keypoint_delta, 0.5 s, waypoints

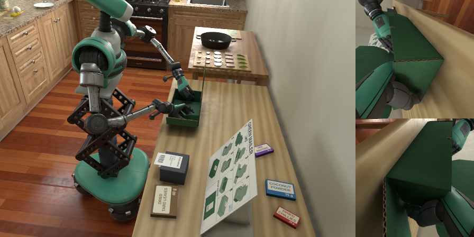R 104 911 1284, 75 63 -21, 25 3 97, 0, tips 14 37 124, 21 49 125, 3 49 124, -12 50 121, -28 86 110. L 123 906 1533, 67 73 -11, 15 1 99, 11, tips 16 -34 124, 21 -59 125, 4 -59 125, -12 -65 121, -28 -58 109. Base. Camera 935, 3 57 82, 100 -5 0

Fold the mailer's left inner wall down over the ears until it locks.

R504485494497504499499504508t500498500i501502500m500502500r500502500l500501500 L498521495511489500514493521t500488497i500504499m500502499r500501500l500500500 B500500500
